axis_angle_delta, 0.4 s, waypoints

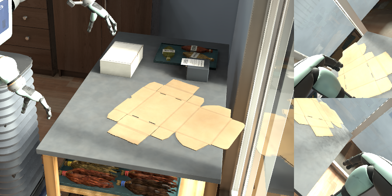R 363 -263 166, 0 0 -100, 100 0 0, 81, tips 13 -10 103, 18 89 104, 3 90 105. L 505 68 368, 0 0 -100, -100 0 0, 81, tips 13 10 103, 18 -89 104, 3 -90 105. Base. Camera 967 -1387 982, -15 84 -51, 98 20 4

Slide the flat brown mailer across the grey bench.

right position: 0.0 0.2 0.1; rotation: -0.94 -0.35 0.02 0.2; thumb: 0.0 0.0 0.0
left position: -0.1 0.2 0.0; rotation: -0.99 -0.16 0.03 0.2
base: 1.8 -3.9 0.3
